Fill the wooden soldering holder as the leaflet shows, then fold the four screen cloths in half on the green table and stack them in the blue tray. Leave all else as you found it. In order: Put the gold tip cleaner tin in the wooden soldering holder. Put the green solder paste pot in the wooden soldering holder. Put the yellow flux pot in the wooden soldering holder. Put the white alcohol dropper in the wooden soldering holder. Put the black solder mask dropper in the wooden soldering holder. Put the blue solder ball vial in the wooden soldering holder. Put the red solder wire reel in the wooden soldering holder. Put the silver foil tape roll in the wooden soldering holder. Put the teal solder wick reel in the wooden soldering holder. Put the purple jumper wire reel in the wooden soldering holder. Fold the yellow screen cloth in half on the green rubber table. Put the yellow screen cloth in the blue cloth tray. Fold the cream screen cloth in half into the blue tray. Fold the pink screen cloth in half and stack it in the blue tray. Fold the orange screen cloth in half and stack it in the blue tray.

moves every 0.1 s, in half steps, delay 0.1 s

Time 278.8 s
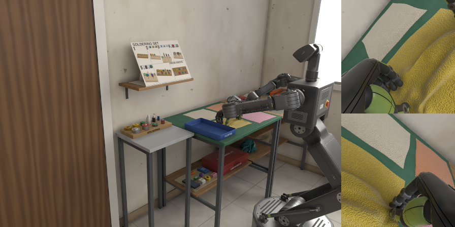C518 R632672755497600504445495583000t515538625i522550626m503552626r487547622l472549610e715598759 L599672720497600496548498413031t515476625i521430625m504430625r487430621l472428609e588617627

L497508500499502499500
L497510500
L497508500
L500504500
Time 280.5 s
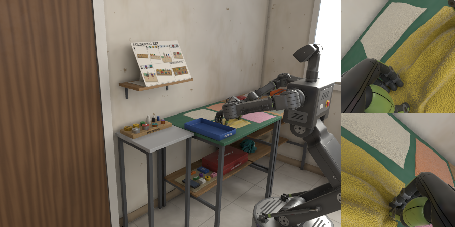C518 R632672755497600504445495583000t516539625i522550626m503551626r487547622l472549610e715598759 L598674721498600496548498412030t515476625i521431625m504431625r487430621l472428609e588617627

Lt500494500i500505500m500505500r500505500l500505500
Lt500495500i500506500m500505500r500505500l501505500
Lt500495500i500506500m500505500r500505500l501505500
Lt500495500i500502499m500505500r500505500l500505500
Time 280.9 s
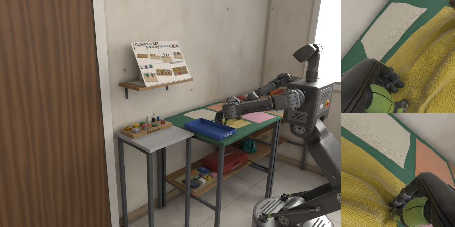C518 R632672755497600504445495583000t516539625i522550626m503551626r487547622l472549610e715598759 L598674721497600496548498412017t515468625i521434626m504439625r487438621l473437609e588617628

Lt500495500m500505500r500505500l500505500
Lt500495500m500505500r500505500l500505500
Lt500494500m500505500r500505500l500505500
Lt500494500i500501500m500505500r500505500l500505500
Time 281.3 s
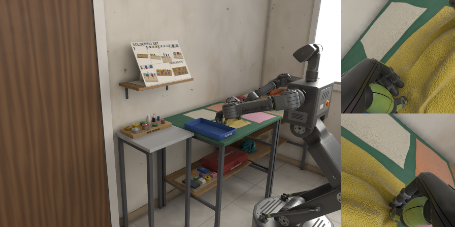C518 R632672755497600504445495583000t516539625i522550626m503551626r487547622l472549610e715598759 L598674721498600496548498412009t515463625i521433625m504444625r487444622l472442609e588617628

Lt500494500m500505500r500505500l500505500
Lt500494500m500505500r500505500l500505500
Lt500495500m500505500r500505500l500505500
Lt500496498i500504499m500502499r500499500l500498500
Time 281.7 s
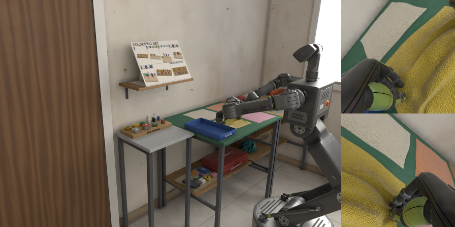C518 R632672755497600504445495583000t516539625i522551626m503551626r487547622l472549610e715598759 L598674721498600496548498412000t515457625i521433626m504450626r487450622l472449609e588617628

Lt500490496i500508499m500504498r500499500l501499500
Lt500487495i499510498m500505497
L503504494
Lt500494498
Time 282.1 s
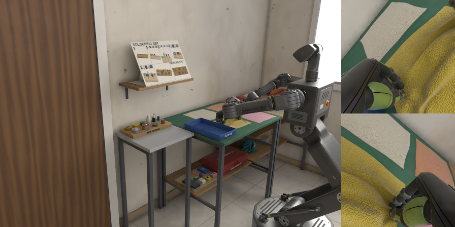C518 R632672755497600504445495583000t516539625i522550626m503551626r487547622l472549610e715598759 L598674721498600496548498412000t516448623i521438625m504452625r487450622l473448609e588617628

Lm501502499
L501504496
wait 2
R501500496t502523491i497486494m501492496 L501498496t499498499i500504499m500499500r500498500l499498500
R501498496 L501494496t498513502i500496500m499492501r500488501l498490501
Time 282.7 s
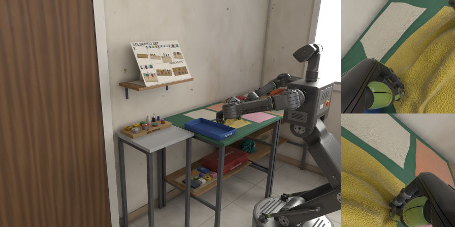C518 R632672755497600504445495583000t516539625i522551626m503551626r487547622l472549610e715598759 L598674721498600496548498412000t517448623i521437625m504453625r487450622l473448609e588617628

R501496496t502524490 L501490496t498529502i500488500m499476501r499477501l498478501
R501494499 L503486497503500503500t499531502i500486500m500473501r500476500l500481500
R501492499 L504486498511500505500t499524500m500482500r501485499l501487499
R501490499 L506490497519500507500m500491499l502491499
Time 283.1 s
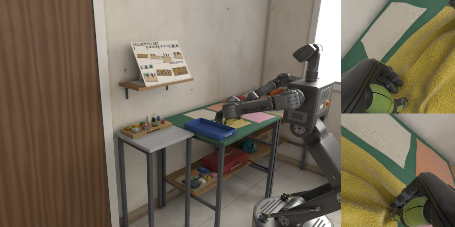C518 R631671755498600504444496583000t514539625i519552626m503551626r487547622l472549610e715598759 L598672721496600498548500412034t515476625i521425625m504428626r487425622l471427610e588617626

R501490499 L506494494523500505500
R501492499 L504496493523500505500m500498500
R500492500 L504502496514500505500
R500492500 L504504498506500503500
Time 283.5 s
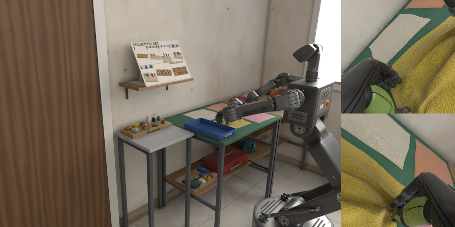C518 R632670755498600504444496583000t514539625i519552626m503551626r487547622l472549610e715597759 L598672720492599513548515413046t515484624i521423625m504423625r488422622l473420609e588621620

L503504500
hold
hold
hold
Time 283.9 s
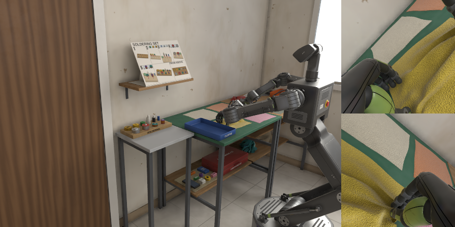C518 R631669755498600504444496583000t514539625i519552626m503551626r487547622l472549610e715597759 L599673720492599514547516414046t515484624i521423625m504423625r488422622l473420609e588621620

hold
L501498501503500500500
R501498499
L501498501
hold
L496498507
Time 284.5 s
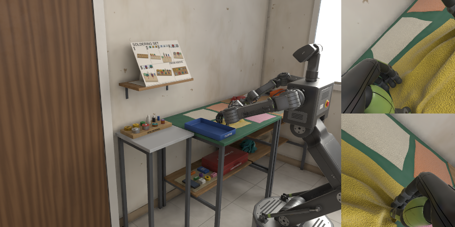C518 R631669755498600504444496583000t514539625i519552626m503551626r487547622l472549610e715597759 L599673721492598515547517414046t515484624i521423625m504423625r488422622l473420609e588622620

L488498513
L486498514
L486496514
L485496516
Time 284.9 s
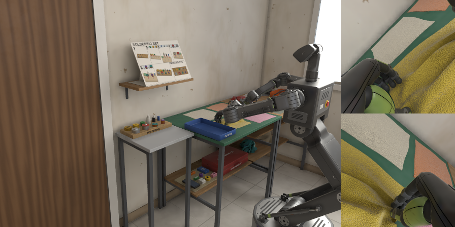C518 R631669755498600504444496583000t514539625i519552626m503551626r487547622l472549610e715597759 L596673724492599515547517414047t515484624i521423625m504423625r488422622l473420609e588621622

L486498514501500501500
L492498509t500499500
hold
hold
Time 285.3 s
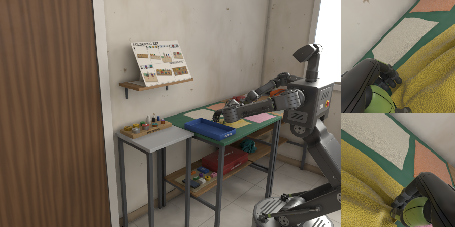C518 R631669755498600504444496583000t514539625i519552626m503551626r487547622l472549610e715597759 L593673726491598516547518414046t515484624i521423625m504423625r488422622l473420609e588621623

Lt500498500
hold
L500500500493500496500
L499502501487500493500e499482521
L500502503484500493500
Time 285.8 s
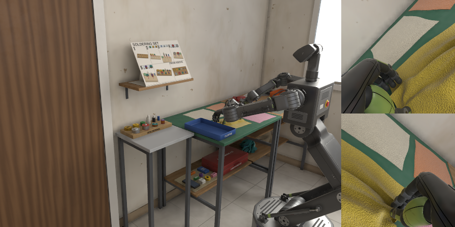C518 R631669755498600504444496583000t514539625i519552626m503551626r487547622l472549610e715597759 L593673726494599511548512413045t515483624i521423625m504423625r488422622l473420609e588620625

L500500500484500493500
L503500500490500496500
L501498499496500499500
L501498499t500501500
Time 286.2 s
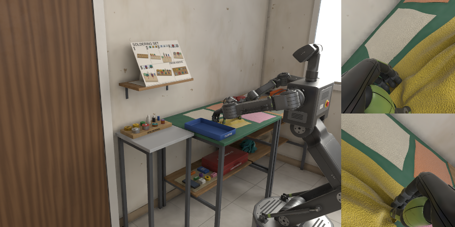C518 R631669755498600504444496583000t514539625i519552626m503551626r487547622l472549610e715597759 L593674726498600503548504412045t515483624i521423625m504423625r488422622l473420609e588618628

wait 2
Lt500495500i500504500m500505500r500505500l500504500
hold
Lt500495500i500504500m500505500r500505500l500504500
Lt500496500i500504500m500505500r500505500l500504500
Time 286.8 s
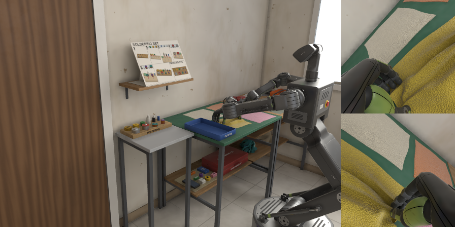C518 R631669755498600504444496583000t514539625i519552626m503551626r487547622l472549610e715597759 L593673726498600503548504412037t515479625i521427625m504428625r488427622l473424609e588618629

Lt500496500i500504500m500505500r500505500l500504500
Lt500496500i500504500m500505500r500505500l500504500
Lt500495500i500504500m500505500r500505500l500504500
Lt500495500i500504500m500505500r500505500l500505500
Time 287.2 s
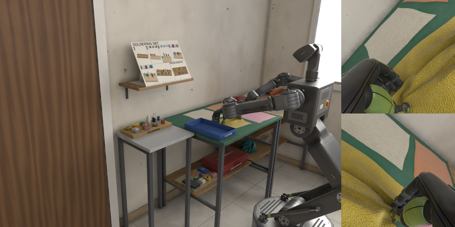C518 R631669755498600504444496583000t514539625i519552626m503551626r487547622l472549610e715597759 L593673726498600503548504412028t516475625i521431625m504433625r488433622l472429609e588618629

Lt499495500i500504500m500505500r500505500l500505500
Lt499495500i500504500m500505500r500505500l500505500
Lt500495500i500504500m500505500r500506500l500506500
Lt500495500i500504500m500505500r500506500l500506500
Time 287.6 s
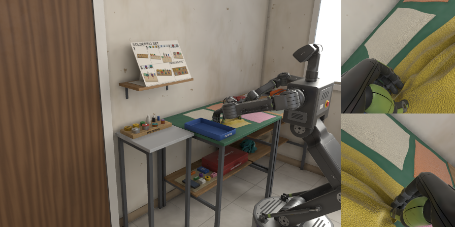C518 R631669755498600504444496583000t514539625i519552626m503551626r487547622l472549610e715597759 L593673726498600503548504412015t515469625i521437625m504440625r488440622l472436609e588618629

Lt500494500i500504500m500505500r500506500l500506500
Lt500494500i500505500m500505500r500506500l500506500
Lt500494500i500505500m500506500r500506500l500506500
Lt500493499i500505500m500506499r500506500l500506500
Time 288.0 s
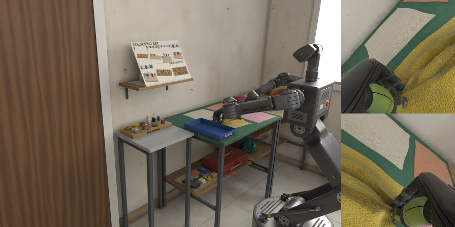C518 R631669755498600504444496583000t514539625i519552626m503551626r487547622l472549610e715597759 L593673726498600503548504412005t515464625i521442626m504446626r488448622l472444610e588618628

Lt500491499i500506500m500506499r500505499l501506500
Lt500494499i500506500m500506499l501505500
Lt500496499i500508499
Lt500494498i500508498m501503499
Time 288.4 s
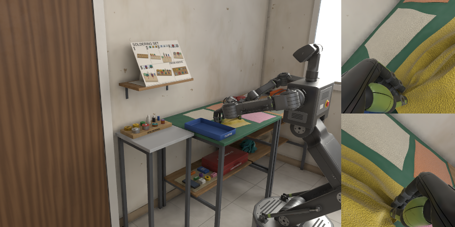C518 R631669755498600504444496583000t514539625i519552626m503551626r487547622l472549610e715597759 L593673726497600503548504412001t515463626i521445627m503449627r488453621l472450610e588617629

Lt501486496i500507497m501505497
Lt501479493i499509496m501506496
Lt502475491i499512495m501508496
L503502497m501508496
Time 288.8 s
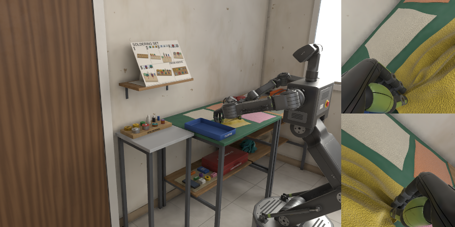C518 R631669755498600504444496583000t514539625i519552626m503551626r487547622l472549610e715597759 L593673726497600503548504412000t515462626i521447626m504449627r488453621l473451610e588617629

L503502497
hold
hold
L504502496
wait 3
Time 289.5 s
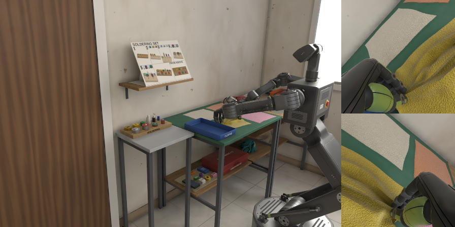C518 R631669755498600504444496583000t514539625i519552626m503551626r487547622l472549610e715597759 L594673726497600503548504412000t516462626i522447626m504449627r488453621l473451610e588617628

hold
hold
L504502496
hold
L504504496
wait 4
R501490499 L504494496
R500482500 L507486496
R500472500 L508474494
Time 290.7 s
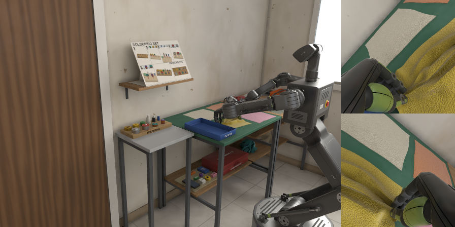C518 R631668755498600504444496583000t514539625i519552626m503551626r487547622l472549610e715596759 L594672726498600503548504412000t516462626i522447626m504448627r488453621l473451610e588617628

R499468499 L507464496
R499464499 L506460494
R499464499 L507460496
R500466500 L507462496
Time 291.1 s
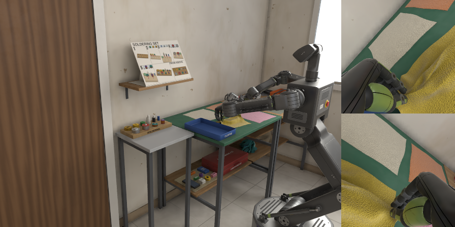C518 R631661755498600504444496583000t514539625i519552626m503551626r487547622l472549610e716592759 L595664725497600503548504412000t516462626i522447626m504448627r488453621l473451610e587614627

R499464501 L507462496
R500466500 L507462496e496478502
R499466499 L507462496
R499472499 L504470496
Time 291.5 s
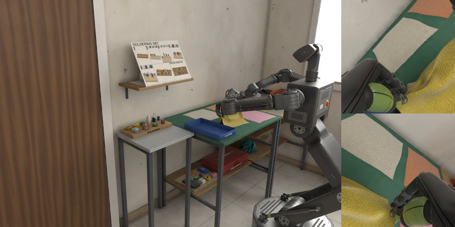C518 R630654755498600504444496583000t514539625i519552626m503551626r487547622l472549610e717589759 L596656724498600503548504412000t516462626i522447626m504448627r488453621l473451610e586610627

R500480500 L504480496
L503488497
hold
R501498499
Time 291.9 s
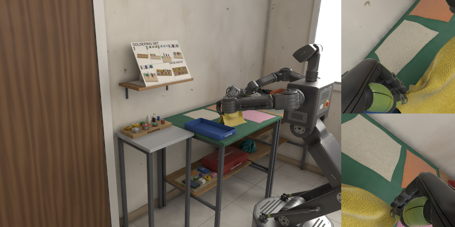C518 R630651755498600504444496583000t514539625i519552626m503551626r487547622l472549610e717587759 L597654724498600503548504412000t516462626i522447626m504448627r488453621l473451610e586608627

hold
hold
hold
hold
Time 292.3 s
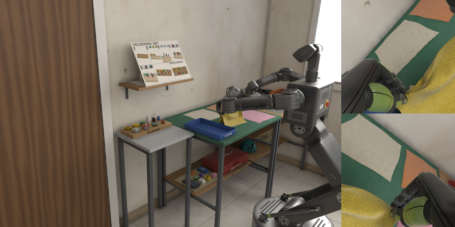C518 R630651755498600504444496583000t514539625i519552626m503551626r487547622l472549610e717587759 L597654724498600503548504412000t516462626i522447626m504448627r488453621l473451610e586609627

R496486504 L496486504
R492474511 L492472509
R486460517 L486458514
R483452520499502499500 L483452517
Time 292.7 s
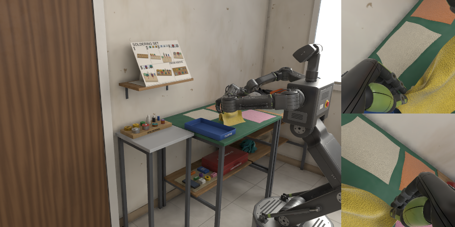C518 R628647758498600504444496583000t514539625i519552626m503551626r487547622l472549610e716586758 L594649726498600503548504412000t516462626i522447626m504448627r488453621l473451610e586606628

R483446520 L483446517
R488452516 L485448513
R504474498 L501472496
R521498478 L521498478e495498485
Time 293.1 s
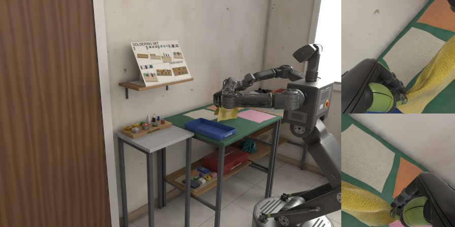C518 R626638760498600503445497583000t514539625i519552626m503551626r487547622l472549610e716582757 L592640728498600503548504412000t516462626i522447626m504448627r488453621l473451610e586602631

R532514470 L530514468e494504477
R533518468 L532518467501498499500e495510479
R532524467 L532524467e497516480
R529526470 L528526471501500501500e497514480
